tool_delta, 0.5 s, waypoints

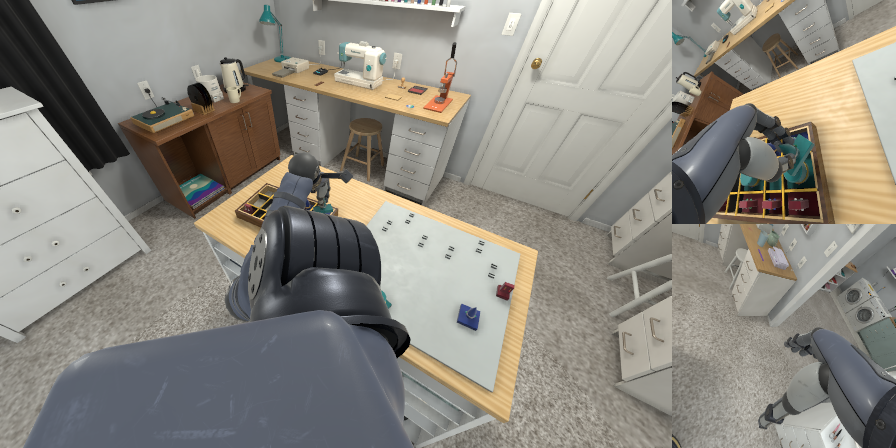R 459 249 -108, 0 100 0, 98 0 19, 96, tips 15 -12 123, 21 106 124, 4 106 125, -13 107 122, -28 104 102. L -42 560 636, 1 100 0, -17 0 -99, 9, tips 15 -35 124, 24 -60 125, 6 -58 124, -11 -43 56, -22 -42 51. Base. Head 79 46. Camera 1541, 0 72 69, 100 0 0

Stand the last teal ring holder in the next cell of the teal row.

R500500500 L342462508500499435491t501490497i499506498m501503499r500500500l501501501 B500500500 E500500
